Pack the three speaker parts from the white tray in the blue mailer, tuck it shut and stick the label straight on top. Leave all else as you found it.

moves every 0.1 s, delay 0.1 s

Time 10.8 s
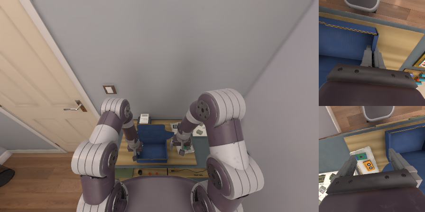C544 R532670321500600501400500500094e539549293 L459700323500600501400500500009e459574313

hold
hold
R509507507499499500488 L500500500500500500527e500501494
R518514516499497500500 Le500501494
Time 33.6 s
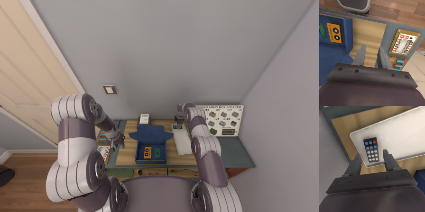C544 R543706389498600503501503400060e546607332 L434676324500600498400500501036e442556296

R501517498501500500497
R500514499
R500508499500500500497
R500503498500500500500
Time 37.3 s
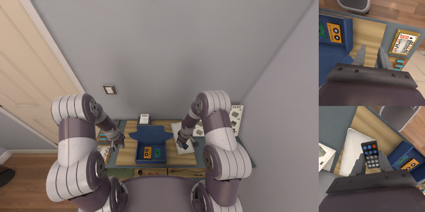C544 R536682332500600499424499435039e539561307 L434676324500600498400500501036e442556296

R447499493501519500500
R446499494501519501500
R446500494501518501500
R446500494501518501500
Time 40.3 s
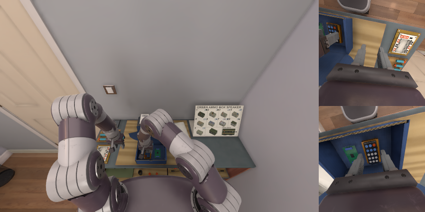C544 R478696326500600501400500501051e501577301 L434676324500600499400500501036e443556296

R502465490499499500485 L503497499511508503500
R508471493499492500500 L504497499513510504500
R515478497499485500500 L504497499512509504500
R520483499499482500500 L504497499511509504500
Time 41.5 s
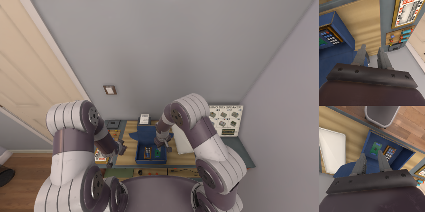C544 R510675324500600497421498438036e525556297 L438674325489586550411468534036e446556288

R531497499499488499500 L502498499507505505500
R518498499 L501499499504503503500
hold
R501500500 L500499499
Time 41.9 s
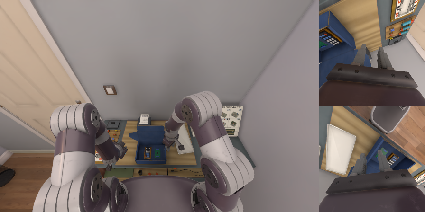C544 R518674323501600496428498430036e530555297 L438674325488582556415462536036e446558288

hold
hold
hold
B496501500
B485505499
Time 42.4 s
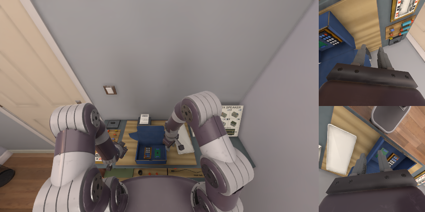C544 R518674324502600496428499430036e530555296 L438674324488582556415462536036e446558287

B470511499
R498497494501499500500 B458515499
B453516499
B457514499
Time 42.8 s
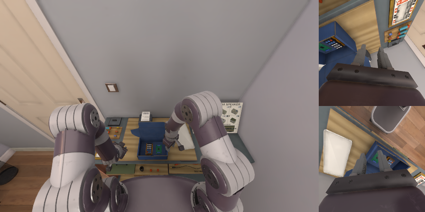C544 R518674322501600497429499430036e529554292 L438674323488582556415462536036e445557284

B467511499
B482506499
hold
hold
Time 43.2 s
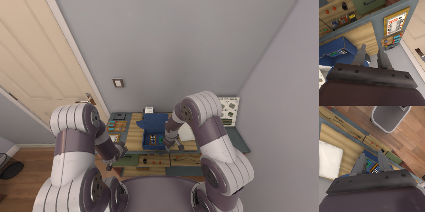C544 R518674325502600497429499430036e531555300 L438674326488582556415462536036e447558291

hold
hold
hold
hold
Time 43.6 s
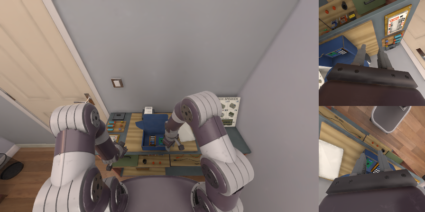C544 R518674323502600496429499430036e530555296 L438674324488582556415462536036e446558287

hold
hold
R504497510501495500500 L502498508499505498500
R507493521502490501500 L503496516499510496500
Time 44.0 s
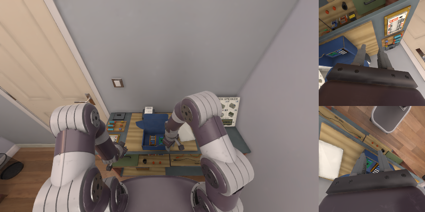C544 R518674324502600497430499429036e530555297 L438674325489582556415463537036e445557288

R509491529502486501500 L503495521499513494500
R510491534503484501500 L504495524498516493500
R511490536504483501500 L503494526498517493500
R512489537504483501500 L503494526498517493500
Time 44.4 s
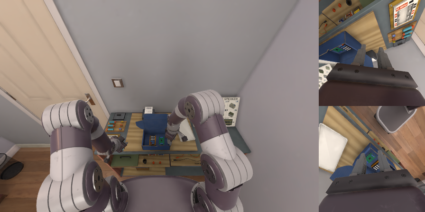C544 R522670338500600501447501415036e534556301 L439672335508584554422471556036e439556291

R512489536504483501500 L504494525498517493500
R511490536503483501500 L504494524498517493500
R511489536503483501500 L504493524498517492500
R511489536504483501500 L504493524498517492500
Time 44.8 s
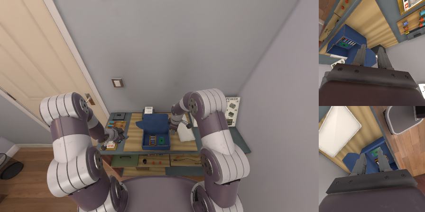C544 R527666354498600505471504404036e538558306 L440670346529584546436481574036e432557299

R511490535504484502500 L504494523498517493500
R511490534504484502500 L504494523498517493500
R509491529504486501500 L504493522498517493500
R507493521503489500500 L504494521498517493500
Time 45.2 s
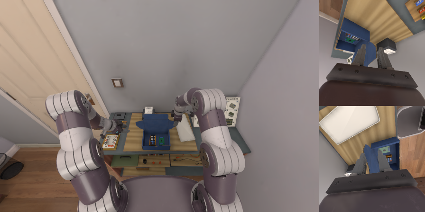C544 R531661370493599509495508400036e542562311 L441668357548581533455490589036e428562307

R504496511 L506496520498517493500
L507498519498516493500
L509499518499516493500
L510500516499516493500
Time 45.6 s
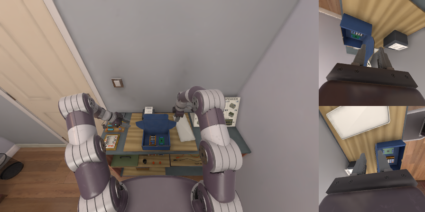C544 R532660374493599510502510401036e543563312 L443667366563576516479497598036e426573315

L510501512499514494500
R501499499 L508502509499510495500
L505501504500505497500
hold
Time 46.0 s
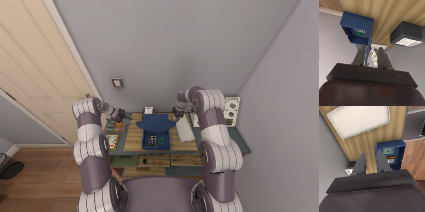C544 R532660374493599510502510401036e543563311 L447668372571571501498501600036e426583321

hold
hold
hold
hold
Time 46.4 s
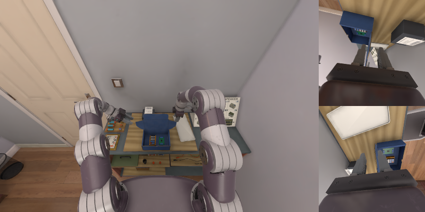C544 R532660374493599510502510401036e543563312 L447667372571571502498500600036e426583321

L501499500
R501500499
hold
hold
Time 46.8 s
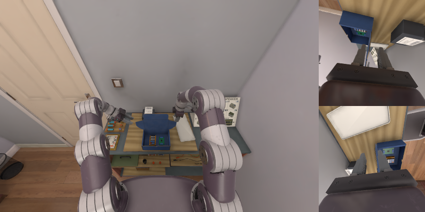C544 R532660374493599510502510401036e543563312 L447667372571571502498500600036e426583321

hold
R500508497496500500497 L509507497500501500497
R500518494492501500500 L516515495
R500524495493501501497 L519518496500500500497
R500525497495501501500 L518517497
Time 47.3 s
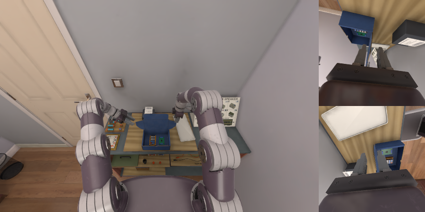C544 R532665373493600503501503400029e542568316 L451672371571570501499500600030e429585323

R499524497498501500497 L517516497500500501497
R499520498 L514513498
R499511498500500500497 L509507498500500500497
hold
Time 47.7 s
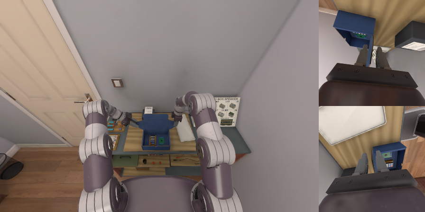C544 R532675372493600500500500400023e542574319 L458679371570571501499500600024e432588324

hold
R501499499501500500497 L500499499500500500497
hold
R501499499500500500497 L501499499500500500497
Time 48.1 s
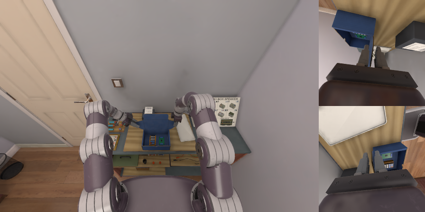C544 R532676372493600500500500400020e542574319 L458679371571571501499501600021e432588325

hold
R501499499500500500497 L500499499500500500497
hold
R500499499500500500497 L501499499501500500497
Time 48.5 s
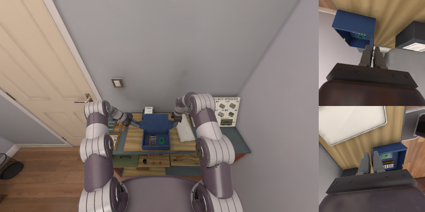C544 R532676372493600500500500400014e542574319 L458679371571571500499501600015e432588325

hold
R500499499500500500497 L501499498500500500497
R501499499
R501499499500500500497 L500499499500500500497
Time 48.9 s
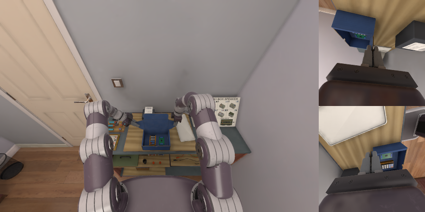C544 R531676372493600499500499400007e542574319 L458679371571571501499500600008e432588325

hold
hold
hold
R501499497501504500500 L500499497500496500500
R500499495501509500500 L500499495500491500500
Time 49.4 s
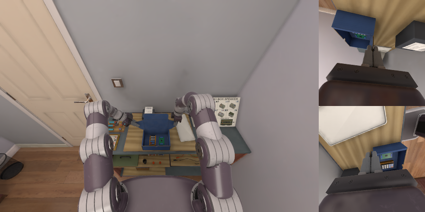C544 R532676372493600500499500400006e542574319 L458679371571571501498500600006e431587324

R500499492500514500500 L501499493500486500500
R500499490500517500500 L502499492500483500500
R499499490500519500500 L502499491500482500500
R498499491499519500500 L503499491500481500500
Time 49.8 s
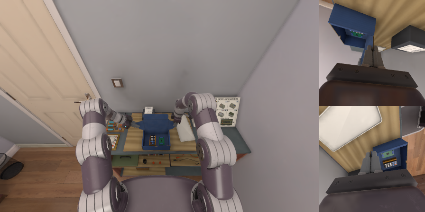C544 R531676369493600502477500403006e541571317 L459679368569570517476500597006e431580320

R497499491499518500500 L504499491499481501500
R496499491500519500500 L505499492499482501500
R496499491500519500500 L505499492500482500500
R495499492500518500500 L506499492500482500500
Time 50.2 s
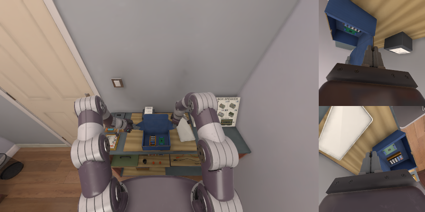C544 R530676366493600504450500413006e540569315 L460679365561571536449500586006e433574317

R494499492500518500500 L507499493501482500500
R494499492500519500500 L508499493501482500500
R494499492501519500500 L508499493501482500500
R493500492502518500500 L508500493502482500500
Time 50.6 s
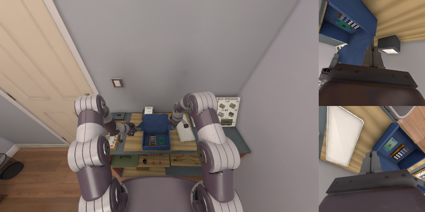C544 R528676363495600506427500431006e538567313 L462679362548570553427500568006e439571314

R493500492503518500500 L508500493503483500500
R493500492503518500500 L509500493503483499500
R492501492504518501500 L509501493504482499500e525506505
R492501493505518501500 L509501494505483499500e528508506
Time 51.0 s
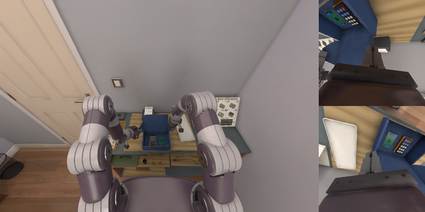C544 R525676360497599511411502454006e536565311 L464680359532567567411498545006e449572315

R492502493505517501500 L509502494505483498500e531511506
R492502493505517502500 L510502495505483498500
R492502493506517502500 L510503495506483498500
R492503494506517502500 L510503495507484497500
